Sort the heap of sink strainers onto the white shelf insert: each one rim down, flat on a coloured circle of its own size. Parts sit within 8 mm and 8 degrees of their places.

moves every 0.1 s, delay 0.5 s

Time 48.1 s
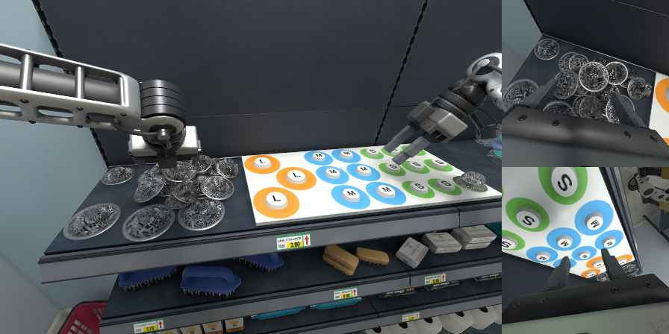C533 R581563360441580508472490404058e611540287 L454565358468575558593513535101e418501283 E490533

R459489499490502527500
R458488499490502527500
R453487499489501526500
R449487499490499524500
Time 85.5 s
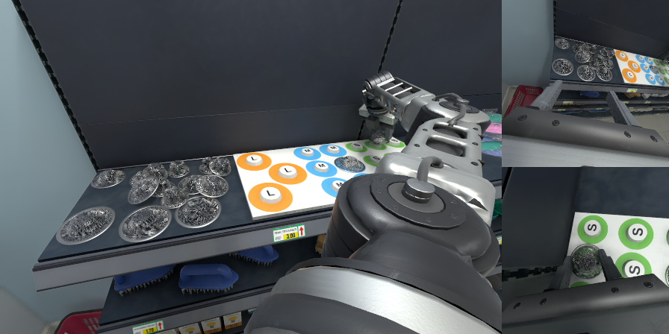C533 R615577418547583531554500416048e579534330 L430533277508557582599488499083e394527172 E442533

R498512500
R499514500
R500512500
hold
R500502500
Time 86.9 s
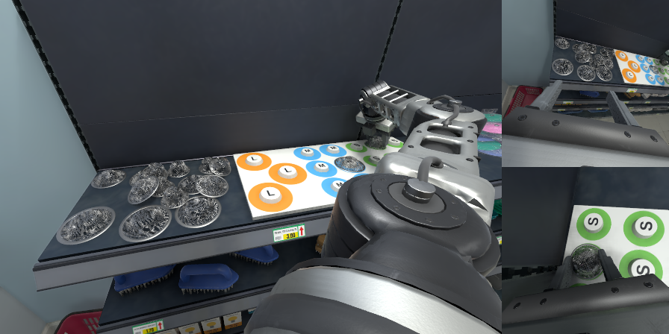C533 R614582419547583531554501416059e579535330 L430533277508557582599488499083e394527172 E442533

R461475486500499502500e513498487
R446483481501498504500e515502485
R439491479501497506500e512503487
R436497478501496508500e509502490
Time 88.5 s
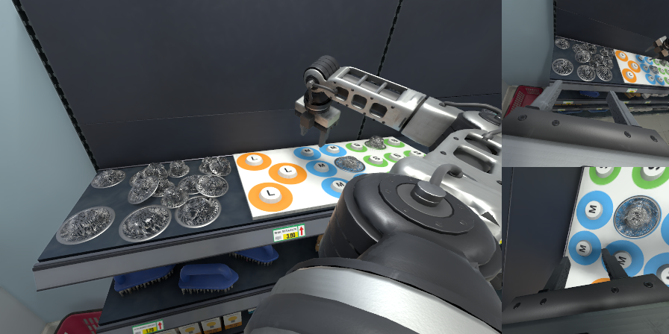C533 R541569394512591541564524427059e584536324 L430533277508557582599488499083e394527172 E442533

R437498478501496508500
R443498480501497506500
R454499483
R470499489
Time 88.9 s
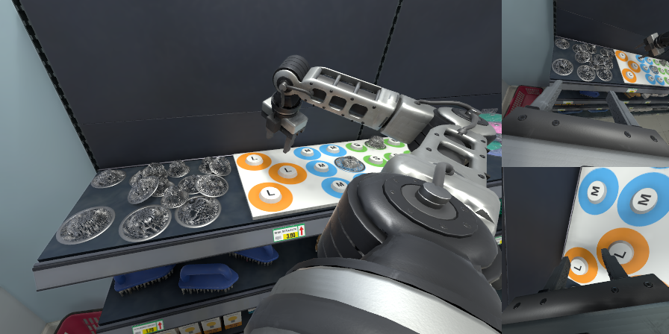C533 R513568385495590542565535432059e577536331 L430533277508557582599488499083e394527172 E442533

R487499495
hold
hold
hold
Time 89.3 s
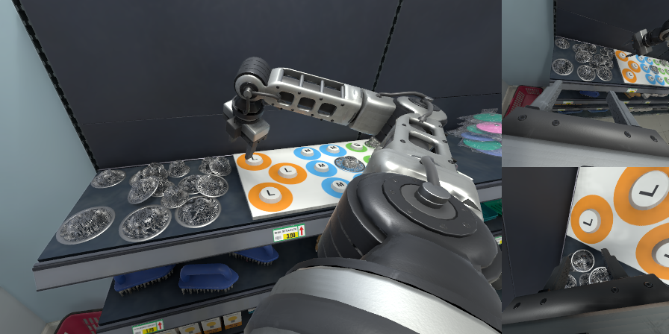C533 R488567376484589544564543436059e564534341 L430533277508557582599488499083e394527172 E442533

hold
R499506504500500500504
R498513507
R497520510
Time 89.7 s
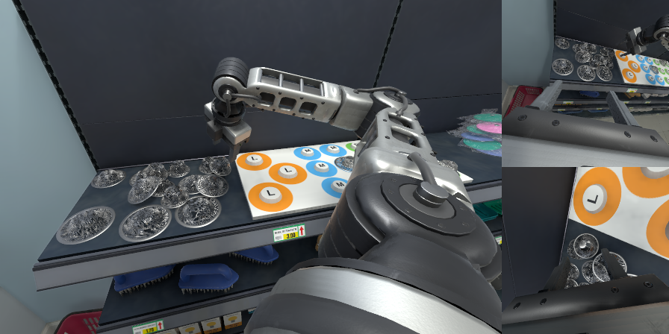C533 R482567374484589543564543437059e561534343 L430533277508557582599488499083e394527172 E442533

R496523512
R495524512
R496522511
R497517508
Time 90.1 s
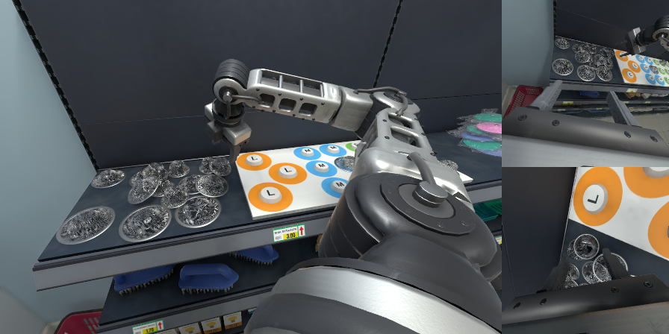C533 R482570376484589543564543437063e561534343 L430533277508557582599488499083e394527172 E442533

R498512505
R499506503
hold
R500500500
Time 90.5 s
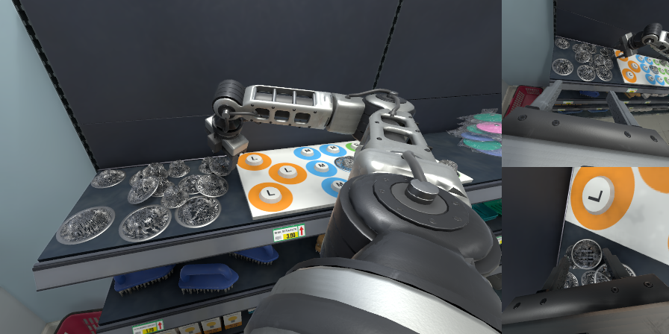C533 R480579381484589543564543436063e560535343 L430533277508557582599488499083e394527172 E442533

hold
R500500500500500500479
hold
hold
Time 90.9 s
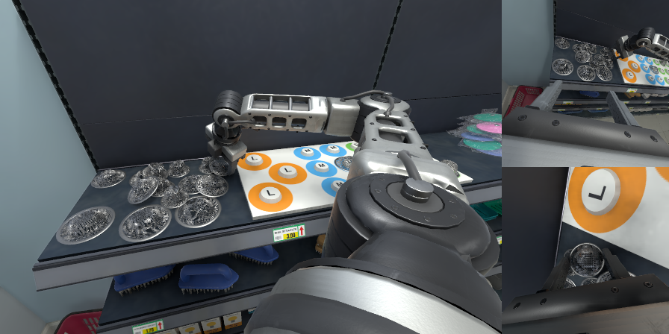C533 R480583382484589543564543437063e559535344 L430533277508557582599488499083e394527172 E442533

hold
hold
hold
R501485500500500500490
R506471502
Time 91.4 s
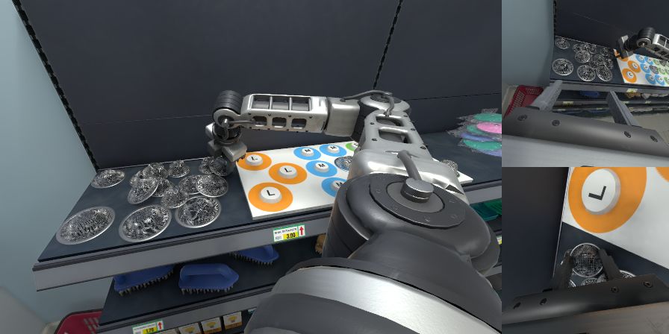C533 R480583382484589543564543437049e559535344 L430533277508557582599488499083e394527172 E442533

R525467508499500499500
R545472514499499498500
R558483518498499496500
R563494519498499494500e532505478
R565500519497499492500e527507479 Le500501501
R565501519497499491500e522506481
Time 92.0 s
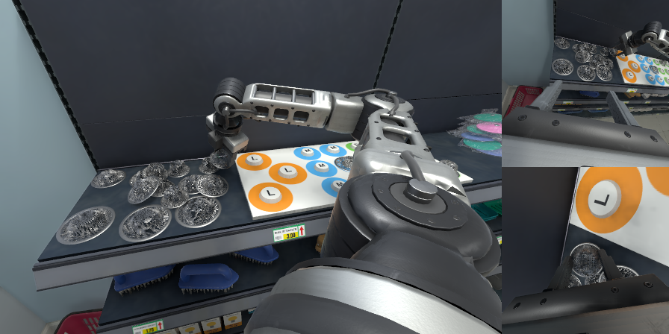C533 R484573384484589543565542436049e562534342 L430533277508557582599488499083e394527172 E442533

R565502519497498491500
R565503519496498491500
R565502519496498491500
R565502519496498491500
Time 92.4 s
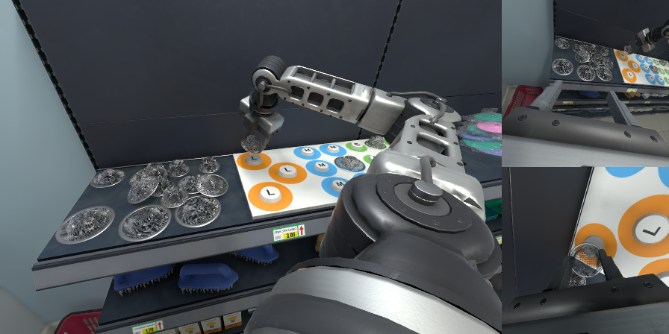C533 R510568391490591540569535436049e576535333 L430532277508557582599488499083e394526172 E442533

R565501519497498491500e505501493
R565501519497498491500e502501498
R565502519496499492500e500498501
R565503519496499492500e496496505
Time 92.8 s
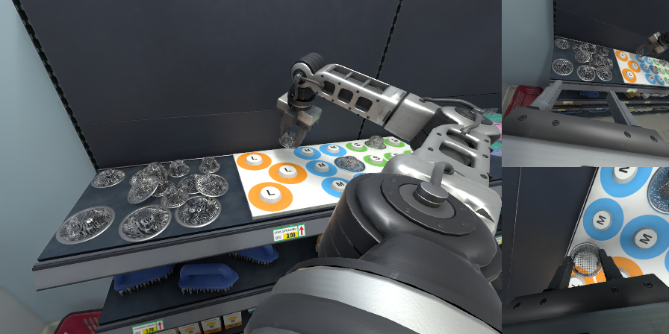C533 R538570399501594534574522437049e582536326 L430533277508557582599488499083e394527172 E442533

R564504519497498493500e493498508
R560507519498498494500
R547514515
R532517511500500498500
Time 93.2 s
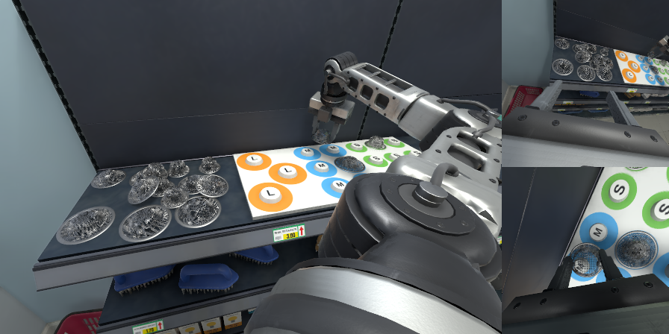C533 R566571407511595528578509438049e583536325 L430533277508557582599488499083e394527172 E442533

R516512506
R504504503
R500500501
hold
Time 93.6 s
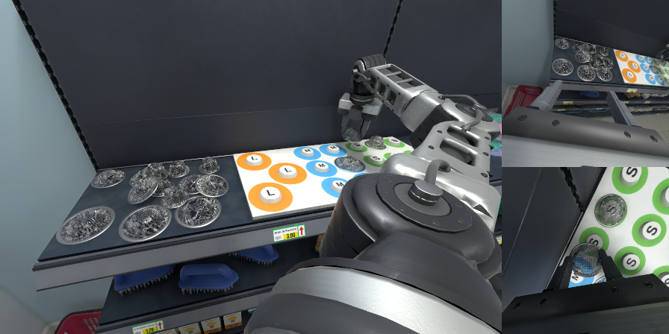C533 R591574413517595525579501439049e580535329 L430533277508557582599488499083e394527172 E442533

R500501500
R499506500
R499512500
R499513500
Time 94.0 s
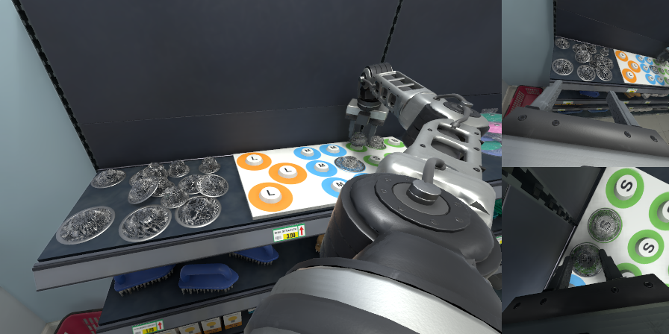C533 R596577415518595525579501439049e579535330 L430533277508557582599488499083e394527172 E442533

R500511500
R500507500
hold
hold
hold
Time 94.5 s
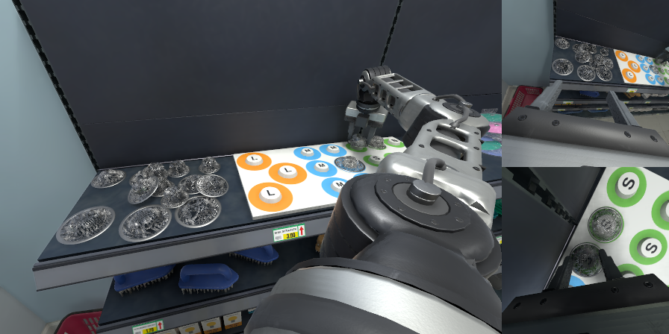C533 R595581415518595525579501439049e579535330 L430533277508557582599488499083e394527172 E442533

R500500500500500500510
R500499500500500500509
hold
R500500500
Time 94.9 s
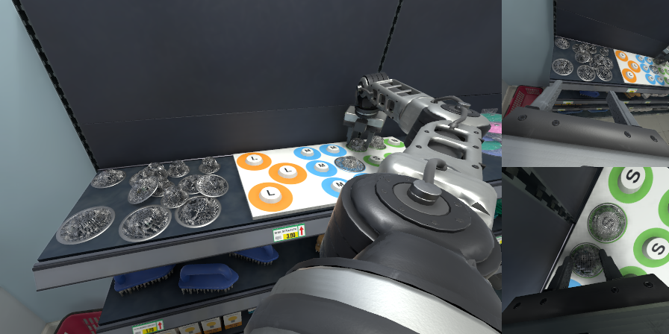C533 R595583415518595525579501439049e579535330 L430533277508557582599488499083e394527172 E442533

R498493499
R494479497
R480473489500498500500
R460477480499494501500e514501486
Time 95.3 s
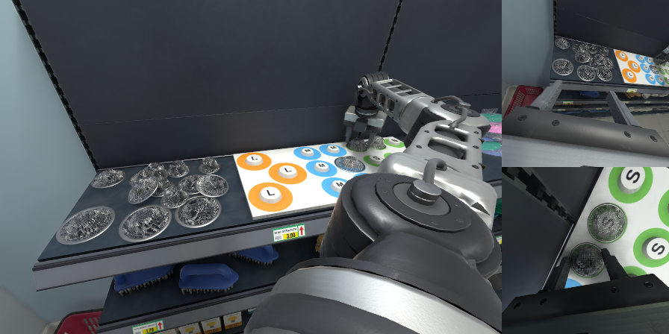C533 R595583415518595525579501439058e579535330 L430533277508557582599488499083e394527172 E442533

R446485472498488501500e515504484
R440492470497481502500e513504486
R438498468496476503500e508503489
R437500468496473504500e506504492
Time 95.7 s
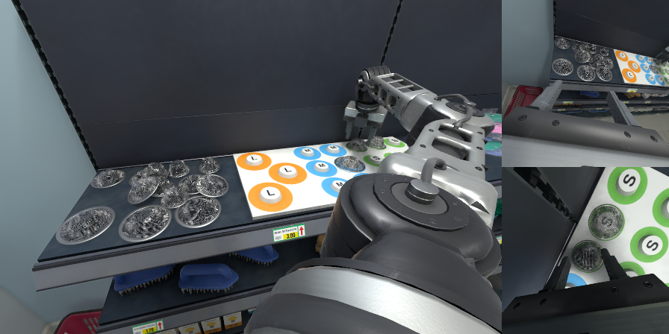C533 R591576413518595525580501440058e581534328 L430533277508557582599488499083e394527172 E442533

R436500468497471504500e502505497
R436500468498471504500
R435500468499471505500
R436500467500471505500
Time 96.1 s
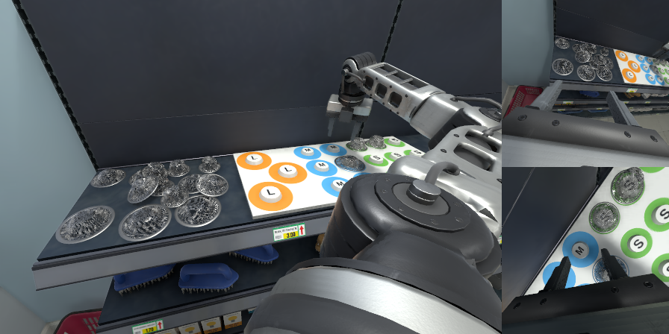C533 R567571401510596525592501461058e586535321 L430532277508557582599488499083e394526172 E442533

R436499468501471505500e492504509
R435499468502471504500e491505512
R435499468503471505500
R437499468504472505500
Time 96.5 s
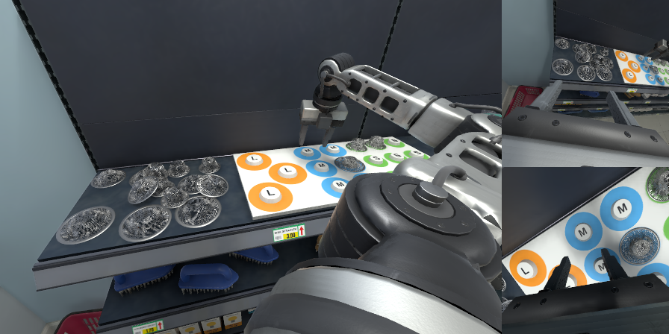C533 R540571388494597524600506502058e587537320 L430533277508557582599488499083e394527172 E442533

R437498468505474505500
R438499468505479504500
R444499472503485503500
R455499477502492502500
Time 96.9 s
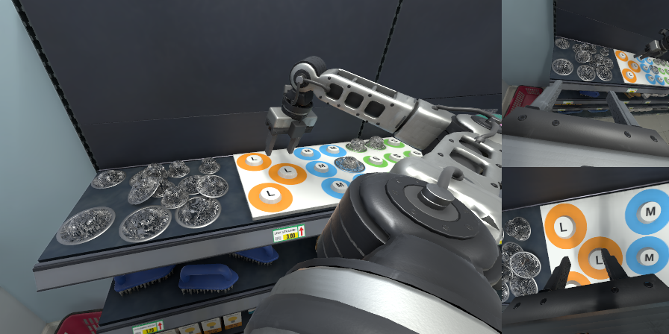C533 R513570375479595522590510543058e583537325 L430533277508557582599488499083e394527172 E442533

R470499485501497501500
R487499493500499501500
hold
R501500500
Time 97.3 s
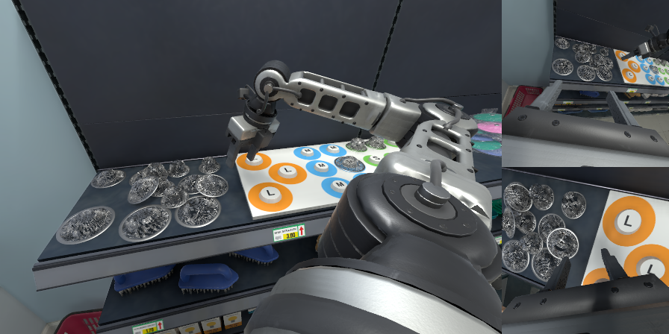C533 R487570362467592520571511569058e574535335 L430533277508557582599488499083e394527172 E442533

hold
R499504501500500500540
R497511503500500500540
R494518505500500500537
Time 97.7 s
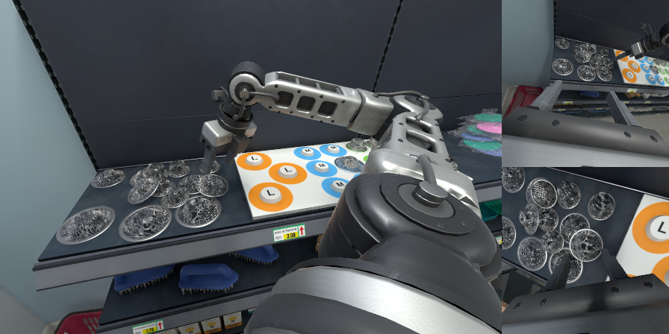C533 R479569358466592519569511571058e568534338 L430533277508557582599488499083e394527172 E442533

R492522505
R492523505
R492523505
R492521504
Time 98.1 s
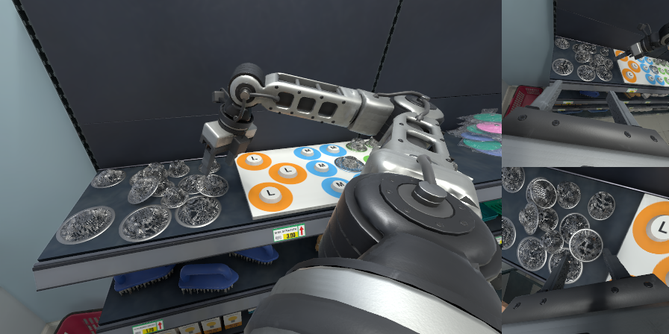C533 R479572359465592519569511571094e568534339 L430533277508557582599488499083e394527172 E442533

R494517503
R496511502
hold
hold
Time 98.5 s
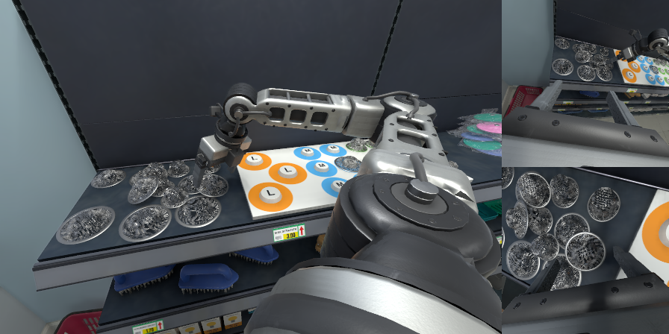C533 R476581361466592519569511571100e566535340 L430533277508557582599488499083e394527172 E442533

hold
R499502501499499500480
hold
hold
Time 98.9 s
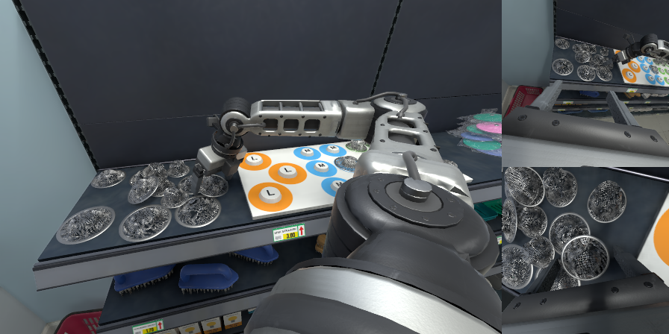C533 R474586362466592520569510571100e564535341 L429533277508557582599488499083e393527172 E442533

hold
hold
hold
R500486501
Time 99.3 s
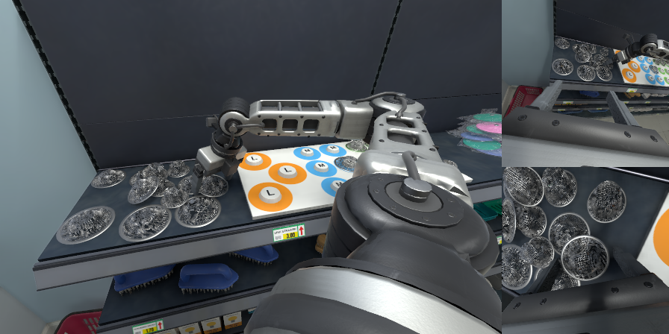C533 R474586362466592520569510572087e564535341 L430533277508557582599488499083e394527172 E442533

R504471503
R519465510500502500500
R534469516499505499500
R545480522497509498500e524504484
R549491525495513498500e522506484 Le500501501
R549498525494517497500e519505484
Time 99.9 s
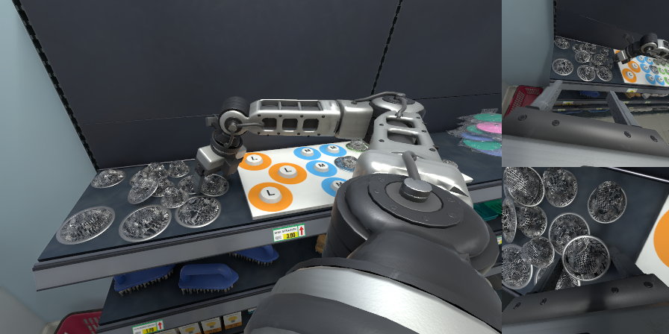C533 R474582362466592519569511572087e564534341 L430533277508557582599488499083e394527172 E442533

R548500524495518496500e515502487
R548502523495519496500e513502488
R547502523495519496500e511502490
R547501523496519496500e508501492
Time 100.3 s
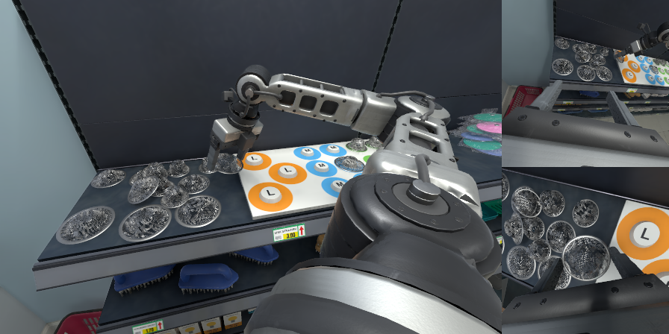C533 R489570369469593519576512564087e574535335 L430532277508557582599488499083e394526172 E442533

R547501524497519496500e507500493
R547501524497519496500e505499495
R547501523497519496500e503498497
R547501523498519496500e502499498
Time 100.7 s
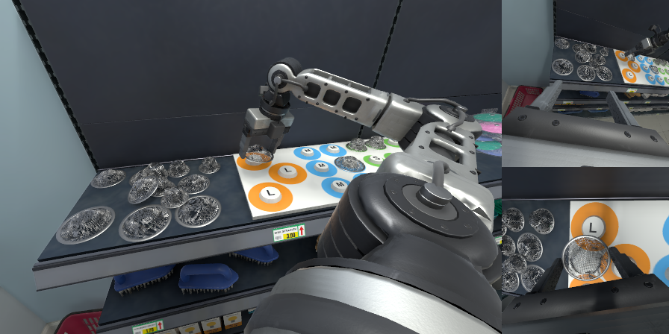C533 R510571379479596518591512541087e580537329 L430533277508557582599488499083e394527172 E442533

R548501523499519496500e501499499
R548501524499519496500e498499502
R548501524500518496500
R549504525500516496500
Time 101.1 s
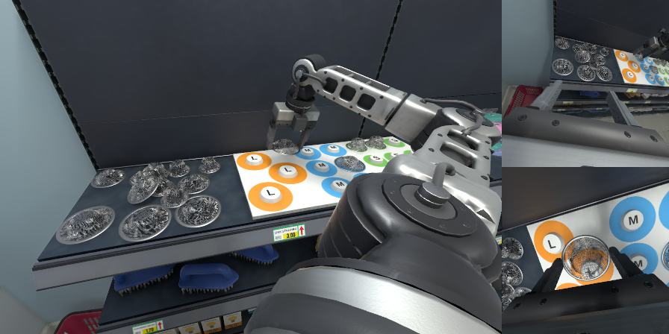C533 R530571389489598517599509513087e582536327 L430533277508557582599488499083e394527172 E442533

R548507525500512497500
R539514521501507498500
R529519515
R515514508
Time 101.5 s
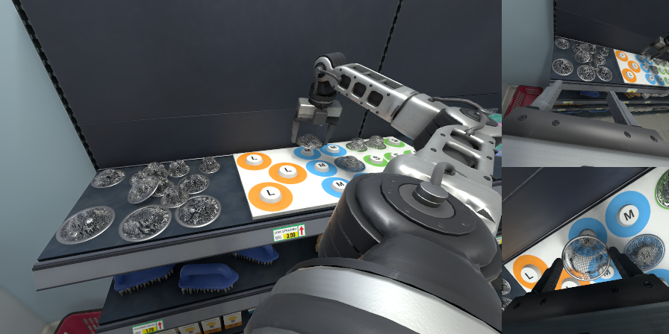C533 R551572399499599516599504485087e581536327 L430533277508557582599488499083e394527172 E442533

R504505503500500500500
R499500500
hold
R500501500
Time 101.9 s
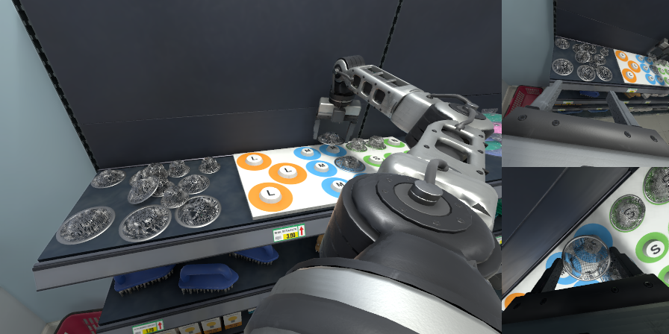C533 R570577408505599516595500470087e579535329 L430533277508557582599488499083e394527172 E442533

R499506499
R498512499
R498513499
R499511500e500503499
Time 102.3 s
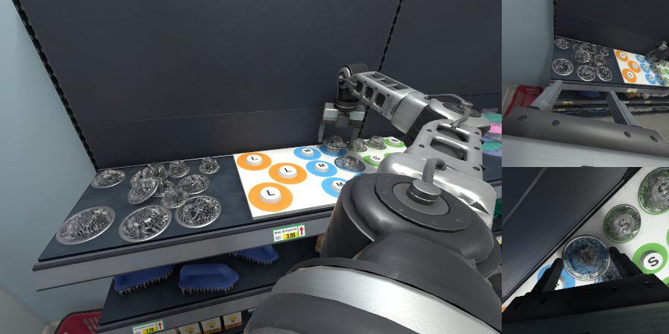C533 R572579409505599516595500470087e579535330 L430533277508557582599488499083e394527172 E442533

R500506500e499503500
Re499504500
hold
hold
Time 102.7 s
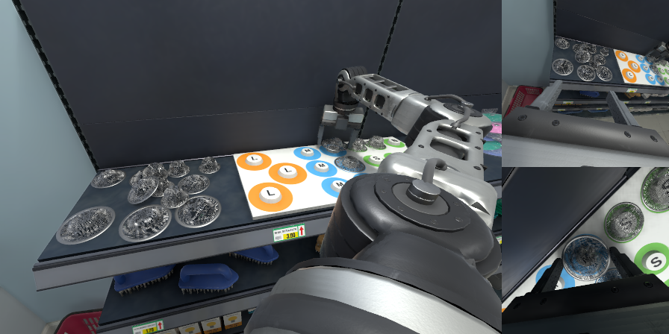C533 R572582409505599516595500470087e580535329 L430533277508557582599488499083e394527172 E442533

R500500500500500500510
hold
hold
hold
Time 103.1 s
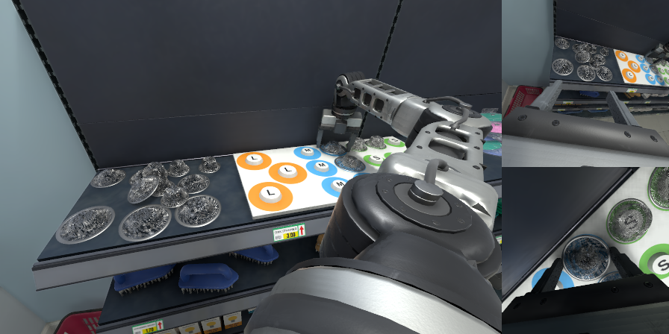C533 R571584409505599516595500470087e580536329 L430533277508557582599488499083e394527172 E442533

R500498500
R497486499
R490473496
R471471488500501500500
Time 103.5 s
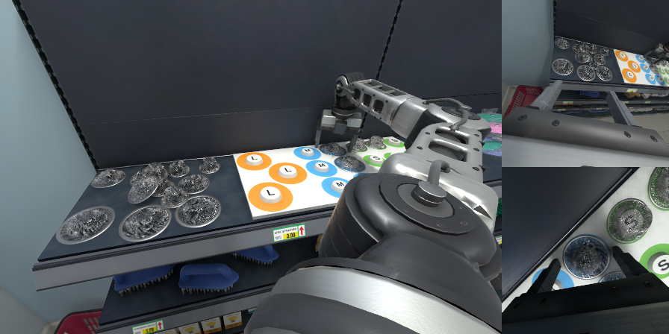C533 R571584409505599516595500470097e580536329 L430533277508557582599488499083e394527172 E442533

R452476481499502500500
R442485477499503499500
R438493476498505500500
R437497475498507501500
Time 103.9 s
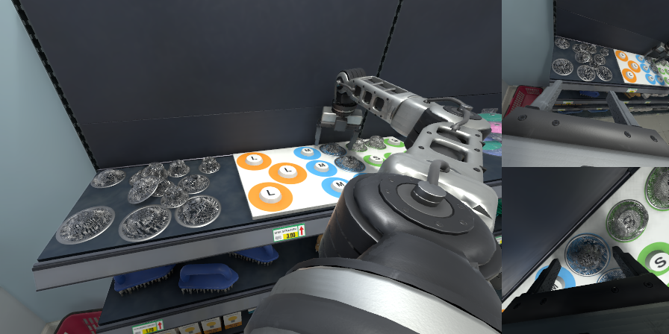C533 R570579408505599516595500470097e579536329 L429533277508557582599488499083e394527172 E442533

R437499474497508501500
R437499474497508500500
R437498475498508500500
R437498475498508501500
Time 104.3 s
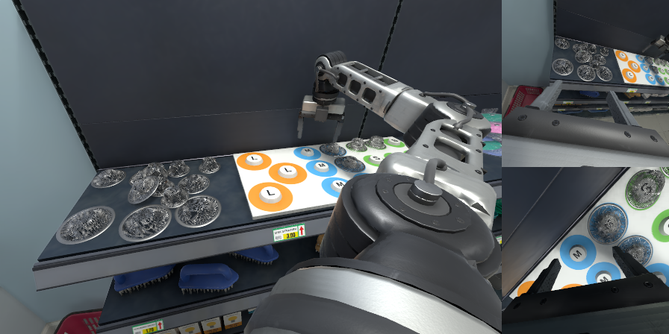C533 R547571400506599515594499465097e578534331 L430533277508557582599488499083e394527172 E442533

R438498475498508501500
R438498475498508500500
R437498475498508500500e456496519 Le500501500
R437498475497508500500e454494515
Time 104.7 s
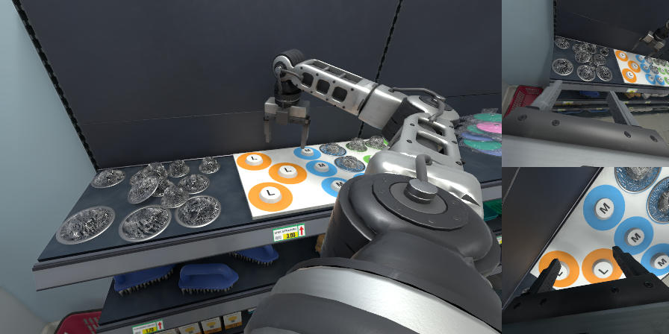C533 R520570389508599512589498454097e569534338 L430533277508557582599488499083e394527172 E442533

R438497475498508500500
R438498474498508500500
R437498475498508501500
R437498475498507500500e442494500
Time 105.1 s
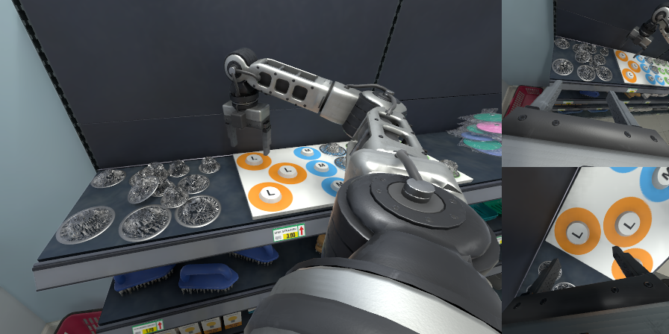C533 R493570379509599508583497444097e552533347 L429533277508557582599488499083e394527172 E442533

R438498475498507500500e441488495
R438498475499506500500e442487489
R440498476500504500500
R449498479500502500500
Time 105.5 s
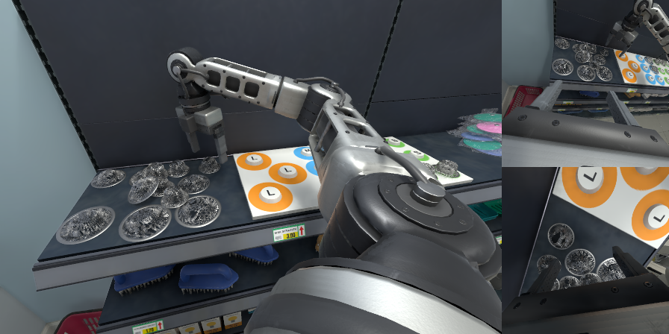C533 R466569368510599504576495435097e529531351 L430533277508557582599488499083e394527172 E442533

R460498484500501501500
R478499492
hold
hold
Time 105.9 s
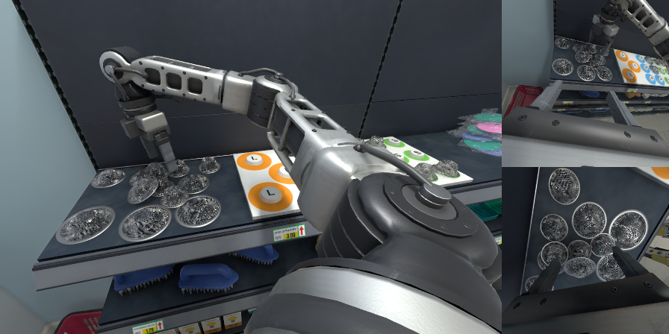C533 R440567358511599501570493429097e503526347 L430533277508557582599488499083e394527172 E442533

hold
hold
hold
R501507500500500500503
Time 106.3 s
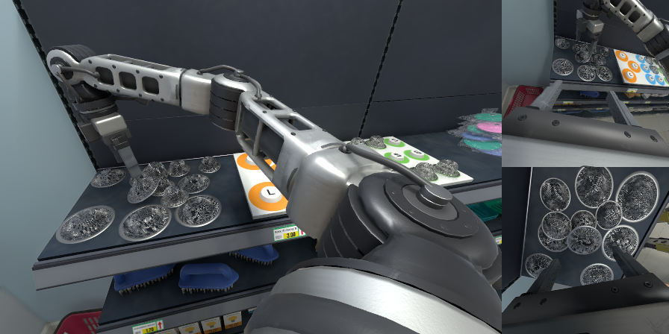C533 R429567353511599501569493428097e493525342 L430532277508557582599488499083e394527172 E442533

R502514500
R503522501
R503526501
R503527501
R503525500
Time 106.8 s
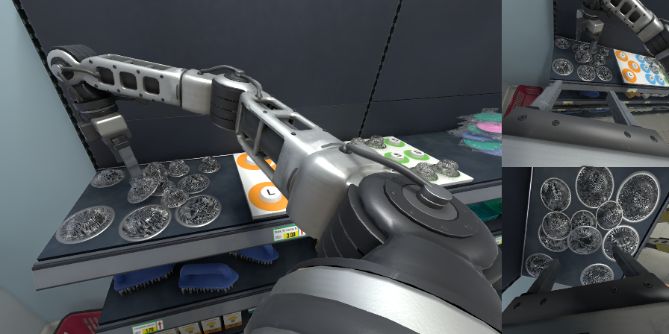C533 R429567354510599501569493428097e493526343 L430532277508557582599488499083e394527172 E442533

R502520500
R501513500
R501507500
hold
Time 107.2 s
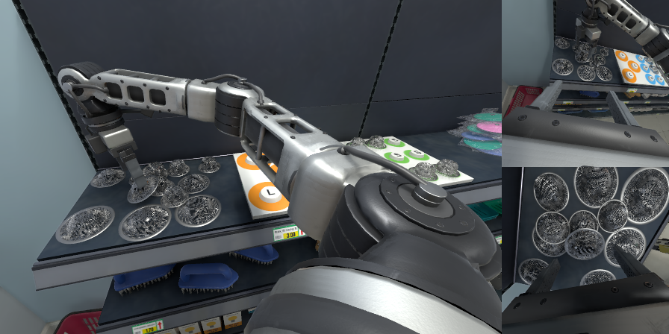C533 R430577354511599501569493428100e495531344 L430532277508557582599488499083e394527172 E442533

hold
hold
R500499500500500500480
hold
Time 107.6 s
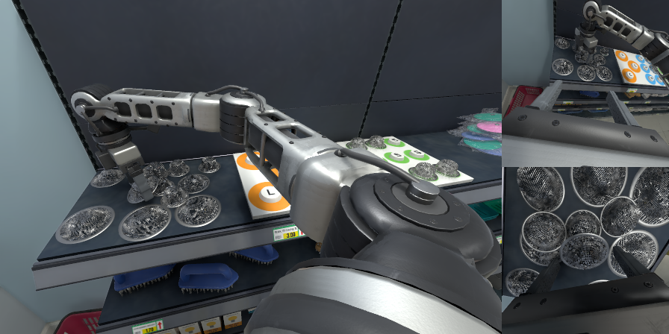C533 R431584354511599501569493428100e496534345 L430532277508557582599488499083e394527172 E442533

hold
hold
hold
R500500500500500500492
hold
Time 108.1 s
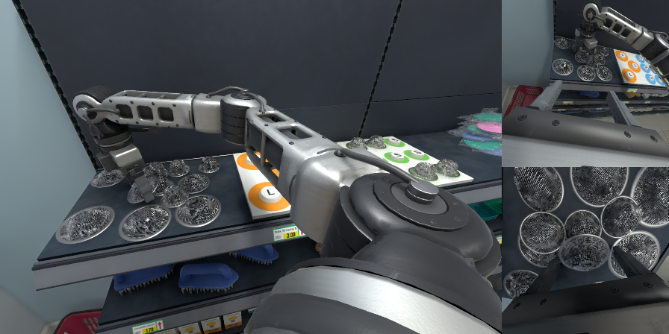C533 R431584354511599501569493428088e497534345 L430532277508557582599488499083e394527172 E442533

hold
R502485500
R506471501
R522466505
R539473509499500501500
R550483512498501502500
R553492512497501503500
R554498511497500504500
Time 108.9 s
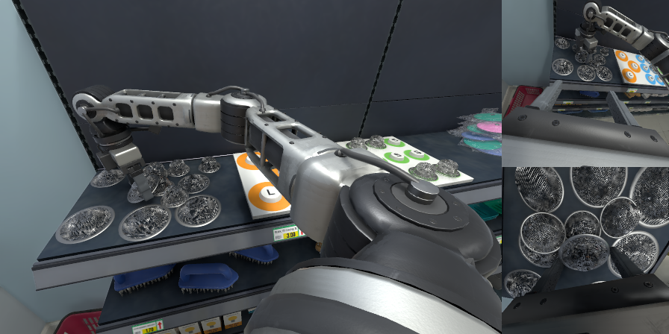C533 R431580354510599501569493428088e498531345 L430533277508557582599488499083e394527172 E442533

R554501511496500505500
R554502512496501505500
R554501512496501505500
R554501512496501505500
